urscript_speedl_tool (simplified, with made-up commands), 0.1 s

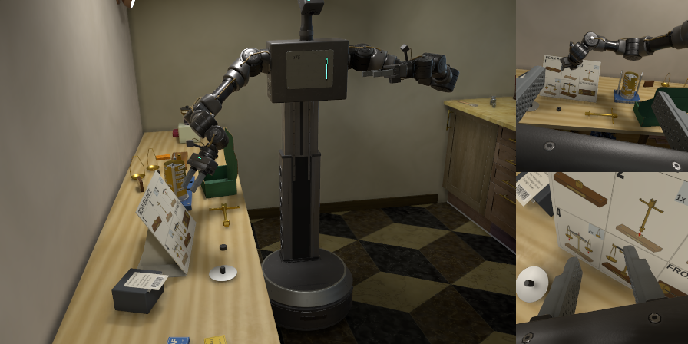R -266 591 1470, -50 72 -48, -69 0 72, 44. L 428 251 1736, -99 7 -11, -11 12 99, 110. Base. Camera 1637, -1 35 94, 100 3 0

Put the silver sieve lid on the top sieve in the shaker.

right: speedl(in_tool([0.000, 0.000, 0.000, 0.00, 0.00, 0.00]), a=5)
right: rq_move(153)
left: speedl(in_tool([0.000, 0.000, 0.000, 0.00, 0.00, 0.00]), a=5)
left: rq_move(0)
set_base([0.277, 0.000, 0.00])
